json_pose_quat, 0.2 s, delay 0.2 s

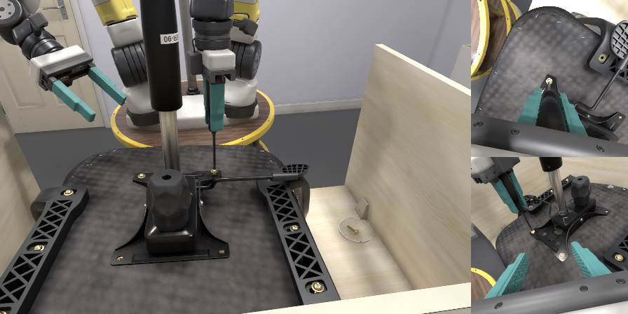R 434 -173 369, 47 68 -57, 82 -57 0, 74. L 496 47 346, 6 -5 -100, 97 24 4, 27. Camera 1071 21 645, -82 10 -56, 13 99 -2
{"right": {"position": [0.434, -0.173, 0.369], "rotation": [0.215, -0.785, -0.410, -0.411], "gripper": 0.074}, "left": {"position": [0.496, 0.047, 0.346], "rotation": [0.037, 0.618, 0.785, 0.000], "gripper": 0.027}}

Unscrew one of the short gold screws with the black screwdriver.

{"left": {"position": [0.496, 0.046, 0.349], "rotation": [0.036, 0.612, 0.790, 0.002], "gripper": 0.000}}
